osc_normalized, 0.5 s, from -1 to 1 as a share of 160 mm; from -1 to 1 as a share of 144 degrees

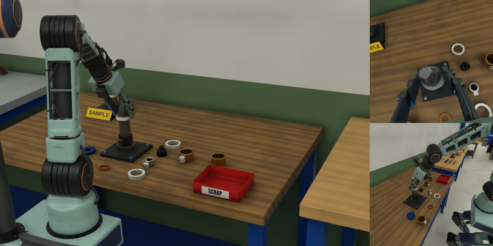R 546 161 162, 51 -1 -86, -2 -100 0, 57. Base. Camera -904 -821 818, 82 42 -38, 44 -90 -4

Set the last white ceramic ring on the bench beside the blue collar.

[0.016, 0.099, 0.579, 0.000, 0.000, 0.000, 0.26, 0.000, 0.000, 0.000]
